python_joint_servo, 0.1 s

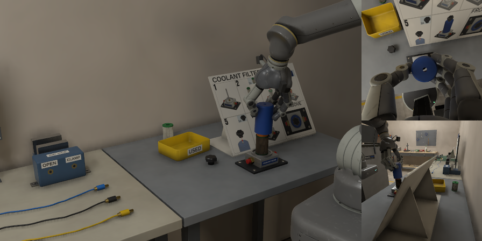R joints 109 34 105 123 -68 61 117, 508 -192 193, 36 -16 -92, -39 -92 0, 51, tips 0 -33 175, 30 31 177, 0 42 179, -30 29 177. Torso joints 717. Camera -318 885 607, 72 -62 -31, -66 -75 -3
arm.servo_j([1.894, 0.590, 1.828, 2.154, -1.192, 1.065, 2.046])
arm.gripper.move(0.051)
arm.move_thumb(0.000, -0.033, 0.175)
arm.move_index(0.030, 0.031, 0.177)
arm.move_middle(0.000, 0.042, 0.179)
arm.move_ring(-0.030, 0.029, 0.177)
torso.move(0.717)

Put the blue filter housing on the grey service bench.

arm.servo_j([1.897, 0.649, 1.913, 2.088, -1.240, 1.226, 1.986])
arm.gripper.move(0.037)
arm.move_thumb(0.000, -0.029, 0.174)
arm.move_index(0.030, 0.031, 0.178)
arm.move_middle(0.000, 0.033, 0.177)
arm.move_ring(-0.030, 0.031, 0.177)
